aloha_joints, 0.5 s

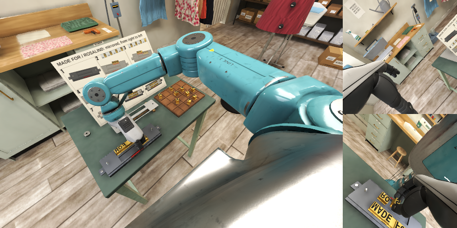R joints 91 18 -101 91 112 -89 -116, 381 -81 67, 14 1 -99, -98 -11 -14, 14, tips 15 32 124, 23 61 125, 6 60 126. L joints 104 56 -51 94 75 -105 30, 504 353 420, 0 0 -100, -100 0 0, 96, tips 15 12 123, 21 -106 124, 4 -106 125. Torso joints 330. Base. Head -38 52. Camera 120 -46 518, 49 -38 -79, -61 -79 0
[1.821, 0.982, -0.883, 1.636, 1.307, -1.836, 0.524, 1.00, 0.015, 0.012, 0.123, 0.021, -0.106, 0.124, 0.004, -0.106, 0.125, 1.597, 0.322, -1.771, 1.595, 1.947, -1.559, -2.019, 0.14, 0.015, 0.032, 0.124, 0.023, 0.061, 0.125, 0.006, 0.060, 0.126, 0.330, 0.000, 0.000, 0.000, -0.660, 0.906]

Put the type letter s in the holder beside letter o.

[1.820, 0.982, -0.883, 1.637, 1.307, -1.835, 0.524, 1.00, 0.015, 0.012, 0.123, 0.021, -0.106, 0.124, 0.004, -0.106, 0.125, 1.588, 0.315, -1.774, 1.585, 1.942, -1.559, -2.029, 0.00, 0.016, 0.041, 0.121, 0.023, 0.056, 0.124, 0.006, 0.056, 0.123, 0.330, 0.000, 0.000, 0.000, -0.658, 0.905]
